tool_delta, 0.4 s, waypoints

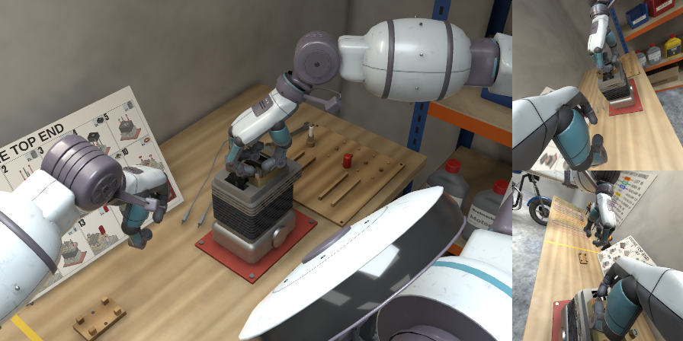R -7 738 871, 0 100 0, -97 0 -24, 3, tips 25 41 133, 27 75 135, 9 54 93. L -195 739 717, -1 100 0, -27 0 -96, 12, tips 24 -35 134, 26 -81 136, 9 -54 93. Base. Camera 1786, -1 65 76, 100 1 0

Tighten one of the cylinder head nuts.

R500500500500500500497t499505500i500495500m500500500 L500500500t500501500m500500500 B500500500
